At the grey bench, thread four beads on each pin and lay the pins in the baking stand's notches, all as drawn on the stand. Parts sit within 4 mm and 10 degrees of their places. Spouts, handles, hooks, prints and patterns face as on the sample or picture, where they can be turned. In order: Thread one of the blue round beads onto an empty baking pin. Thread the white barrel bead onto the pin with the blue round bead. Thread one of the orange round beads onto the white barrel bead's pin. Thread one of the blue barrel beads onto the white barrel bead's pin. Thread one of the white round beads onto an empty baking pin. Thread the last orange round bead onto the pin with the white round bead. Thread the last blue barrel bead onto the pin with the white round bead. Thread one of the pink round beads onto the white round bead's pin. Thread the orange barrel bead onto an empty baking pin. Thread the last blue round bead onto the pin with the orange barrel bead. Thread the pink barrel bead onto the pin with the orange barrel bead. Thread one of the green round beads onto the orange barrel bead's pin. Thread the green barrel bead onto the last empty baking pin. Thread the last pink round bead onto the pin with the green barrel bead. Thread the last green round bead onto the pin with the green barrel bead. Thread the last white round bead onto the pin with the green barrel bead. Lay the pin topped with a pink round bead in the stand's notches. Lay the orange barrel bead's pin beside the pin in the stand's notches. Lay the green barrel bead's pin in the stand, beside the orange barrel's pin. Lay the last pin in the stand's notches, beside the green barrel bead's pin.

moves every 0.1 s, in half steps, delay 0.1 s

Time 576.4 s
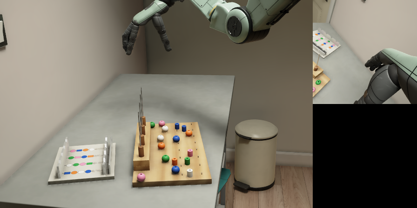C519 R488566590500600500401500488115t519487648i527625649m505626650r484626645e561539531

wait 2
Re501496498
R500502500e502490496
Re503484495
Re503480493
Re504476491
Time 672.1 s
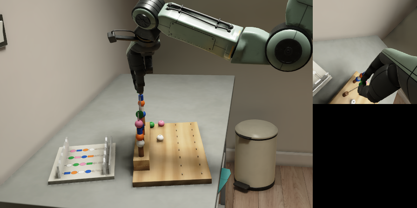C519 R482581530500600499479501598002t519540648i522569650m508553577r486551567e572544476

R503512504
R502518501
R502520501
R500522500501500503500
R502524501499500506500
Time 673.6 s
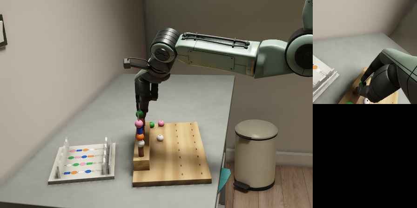C519 R483605531483599497479499598002t520540648i521569650m508554576r486552567e583546473

R502518501m500499501r500499500
Rt500499500i500501500
Rt500499500i500501500
Rt500497500i499503500
Rt500497500
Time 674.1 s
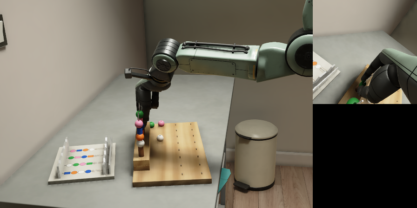C519 R483608531483599497479499598005t519538648i521571650m508553577r486551567e583546473

Ri499504500m500500502r500499502
Rt500500501m500498504r500499506
R510496502t500497501i499505500m500499508r501497508
R523490507i499505500m500501506r500498508
R544486519m500500504r500499506
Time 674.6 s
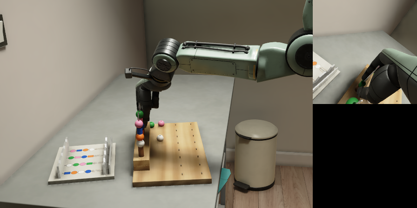C519 R484607531483599497479499598010t519535649i521577650m508551583r487548574e585547473

R559486535i500502500m500500503r500501504
R553496556m500500503
R538510573m500500503
R520522585500502500500m500500503r500500501
R507528588m500500502
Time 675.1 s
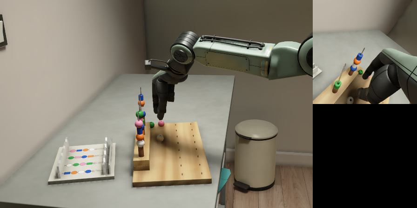C519 R497607548483598497479500598014t519533649i520580650m508552588r487549579e589547474

R503530579
R503530563
R504530539
R501528516
R499518502
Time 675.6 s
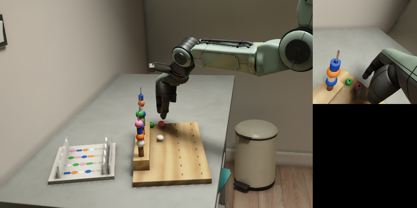C519 R498615562483598496479500598014t519533649i520580650m508552589r487548580e583545481

R499508497500500500500
hold
R500500500
hold
R500506500
R497512501
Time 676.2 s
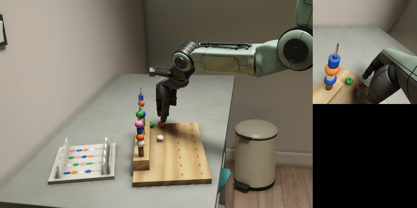C519 R498617562483598497479500598014t519533649i520580650m508552589r487548580e583545482

R497518501
R499522502t501502500i500499500
R499522502t500506500i500495500
R499518502
Rt500506500i500495500
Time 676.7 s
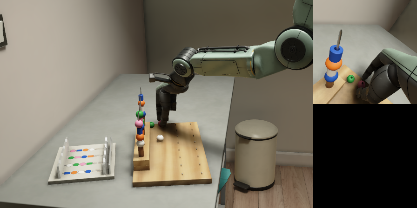C519 R497622563483598496479500598010t519536649i521578650m508552589r487548580e581545483

R500504500t501505500i501495500
Rt500502499i500498499
Rt501506498i501494498m500500499r500500499
Rt501509497i501491497m500500496r500500496
Rt501511497i501490498
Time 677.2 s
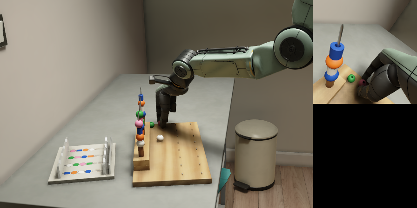C519 R497623563483598497479500598006t519538649i521575650m508552589r487548579e581545483

R500500500m500500496r500500496
R500488500m500500496r500500497
R502468501t501511497m500500496r500500497
R509438500t501509498i501492498m500500496r500500497
R516412499t501506498i501495498m500500496r500501497
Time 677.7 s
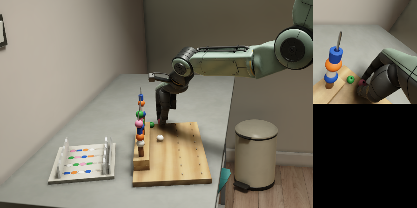C519 R497618563483599497479500598005t519539649i521574650m508552582r487549573e583545481

R511402485t501507498i501494498m500500496r500501497
R501402470t501508498i501493498m500501497r500501497
R482414449t501509498i501492498m500501498
R465428433t501510497i501491497m500501498r500501498
R455440423i501490497
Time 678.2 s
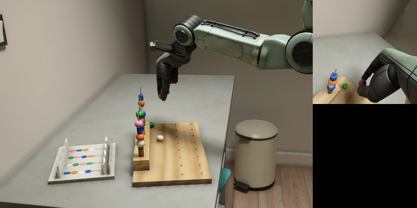C519 R496591553483598497480499598006t519539648i521575650m509553577r487550569e586547477

R450448419r500502499
R450454423
R454462429
R465480443
R479498461
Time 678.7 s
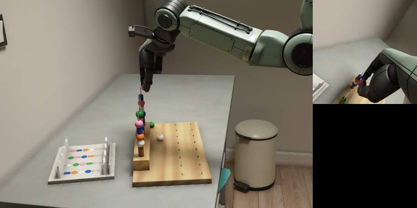C519 R484580534483599497480499598006t519539648i521575650m509554576r487552568e581546475

R488504479
Rt501507498i501493498r500500499
R501500498t501504499i501496499m500500501r500499500
Rm500500502r500499502
R500500500m500500503r500499503
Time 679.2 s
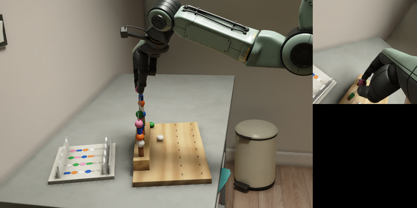C519 R483581530483599497479500598006t519539648i521575650m509554576r487551568e581546474

Rm500499503r500499503
R500502500
R502508501
R503514499
R501520498
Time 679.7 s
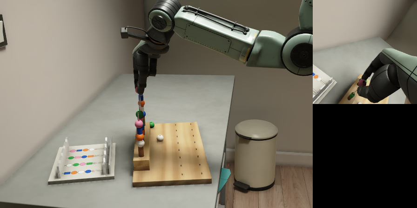C519 R483583530483599497479500598006t520539648i521575650m509553580r487550571e582546474

R500530500
R500546500
R500558500
R501564498t500505499i500495499m500500501r500500501
R501560498t500503499i500497499
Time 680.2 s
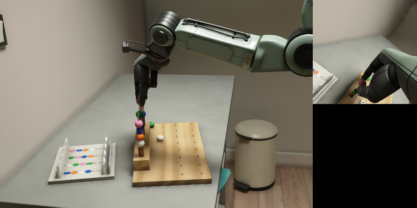C519 R483594530483599497479500598006t520539648i521575650m509553580r487550571e583546473

R500546500500500500500t500501500i500499500m500501500r500500499
R500528500t500499500i500501500m500500499r500500499
hold
Rt500499500i500501500
R500500500t500499500i500501500
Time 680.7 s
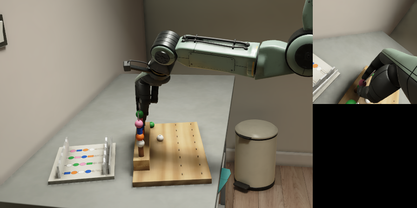C519 R483603530483599496479500598008t519537649i521577650m509553579r487550571e583546473

Rt501496500i500504500
R500500500
Rt500496500m500500503r500499504
Rm499500507r500499506
R506498501i499500500m499500507r500499507
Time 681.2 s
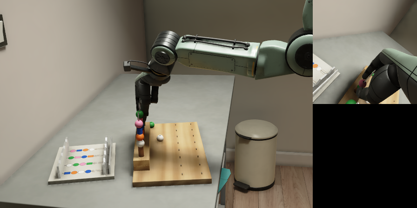C519 R483603530483599496479500598014t520533649i521581650m508552582r487549574e583546473

R522492506m499500506r500499505
R538488514500498500500m500500503
R551488528500492500500m500500503r500500502
R547498546500484500500
R523514564500476500500
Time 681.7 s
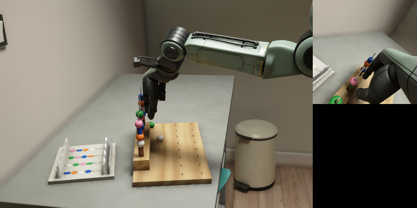C519 R492601535484599496475500597015t520532649i520581650m508552588r487548579e591547472

R500528575500470500500
R484538581500466500500
R479542576500466500500
R481538568501470503500
R488536554501476503500
